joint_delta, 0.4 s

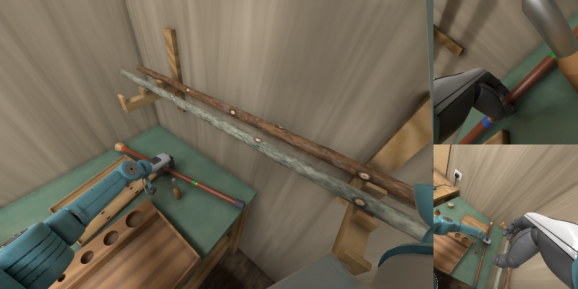R joints 140 14 -54 90 102 -115 66, 293 -30 660, 1 1 -100, 93 36 1, 50, tips 15 15 124, 21 79 125, 4 79 126. L joints 60 2 -72 33 100 -20 -55, 631 -15 21, 24 -20 -95, -58 75 -31, 19, tips 15 -27 124, 19 -60 126, 5 -60 125. Torso joints 356. Base. Head -22 44. Camera 128 -31 616, 67 -27 -69, -38 -93 0

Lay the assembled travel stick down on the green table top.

R500500500499500500500500t500500500i500500500m500499500 L499501501500501500497517t500510500i500488499m500489499 B500500500
